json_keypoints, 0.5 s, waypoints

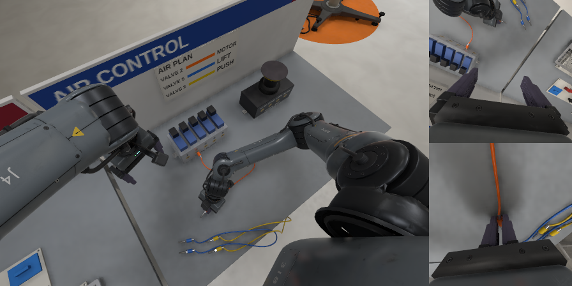R 291 -129 18, 2 30 -95, -100 8 1, 13. L 455 -86 396, 0 0 -100, 0 100 0, 94. Base. Camera 197 -50 896, 26 -35 -90, -80 -59 0
{"right": {"points": [289.2, -165.1, 132.5, 307.6, -130.8, 17.8, 275.0, -128.1, 18.1]}, "left": {"points": [455.2, -86.2, 516.5, 455.3, -29.2, 396.5, 455.2, -143.2, 396.5]}, "base": [0.0, 0.0, 0.000]}

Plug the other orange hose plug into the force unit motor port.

{"right": {"points": [288.2, -171.9, 153.8, 301.3, -137.4, 39.2, 281.2, -135.2, 39.3]}, "base": [0.1, 0.0, 0.000]}
